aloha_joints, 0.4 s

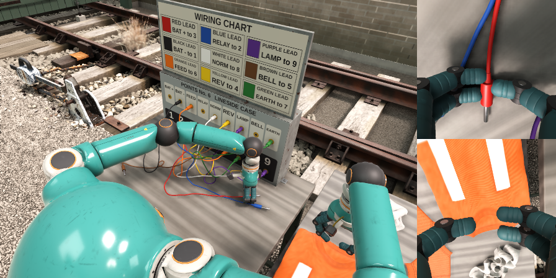R joints 104 112 -67 108 110 -98 -56, 394 -448 1034, -1 0 -100, 18 98 0, 21, tips 0 -20 129, 12 18 131, -12 19 130. L joints 114 14 -83 54 -80 82 105, 525 -120 849, -8 -6 -100, 75 66 -10, 5, tips 0 13 127, 12 -8 129, -12 -11 130. Torso joints 414. Base. Camera -148 -446 1705, 63 48 -62, 61 -79 1
[1.993, 0.240, -1.443, 0.948, -1.391, 1.426, 1.833, 0.04, 0.000, 0.013, 0.127, 0.012, -0.008, 0.129, -0.012, -0.011, 0.130, 1.807, 1.949, -1.170, 1.887, 1.927, -1.714, -0.973, 0.17, 0.000, -0.020, 0.129, 0.012, 0.018, 0.131, -0.012, 0.019, 0.130, 0.414, 0.000, 0.000, 0.000]

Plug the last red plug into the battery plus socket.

[2.014, 0.303, -1.436, 1.081, -1.384, 1.432, 1.937, 0.00, 0.000, -0.010, 0.111, 0.012, 0.011, 0.117, -0.012, 0.011, 0.116, 1.808, 1.949, -1.169, 1.889, 1.927, -1.715, -0.972, 0.17, 0.000, -0.020, 0.130, 0.012, 0.019, 0.131, -0.012, 0.019, 0.131, 0.415, 0.000, 0.000, 0.000]
